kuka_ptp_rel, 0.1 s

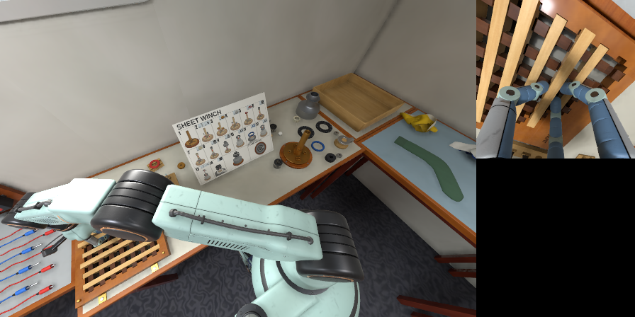R joints -55 62 50 -6 64 58, 364 565 44, -2 2 -100, 100 -1 -2, 19, tips 0 -20 147, 13 8 147, -15 9 146. Torso joints 276. Base. Camera 34 176 693, 48 -27 -83, -48 -88 0

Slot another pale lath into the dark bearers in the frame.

PTP_REL {A1 0.01, A2 0.15, A3 -0.06, A4 0.00, A5 -0.10, A6 0.00}
GRIP(16.0)
